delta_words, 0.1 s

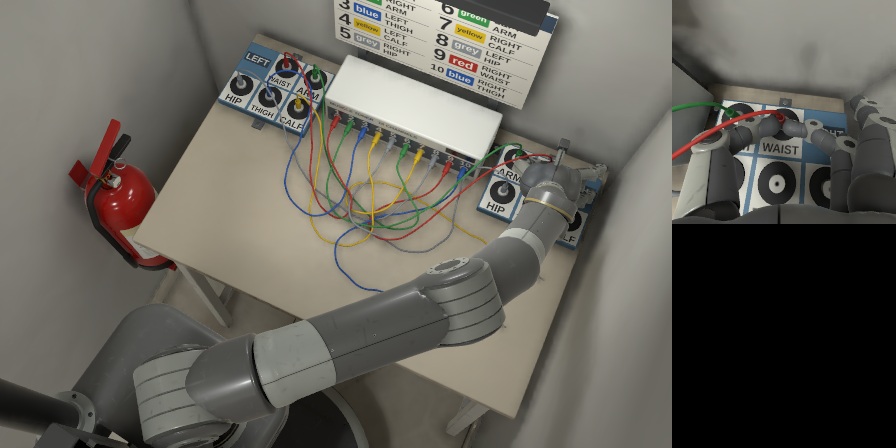R 410 1410 665, 27 71 65, 93 -2 -37, 3, tips 0 -17 161, 30 95 176, 0 9 159, -30 95 177. Base. Camera 1470, -3 93 36, 100 3 0

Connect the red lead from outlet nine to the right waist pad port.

R right 1 down 4 away 1 tipaway 0 close 3t500520486i500500500m500478486r500500500 B500500500
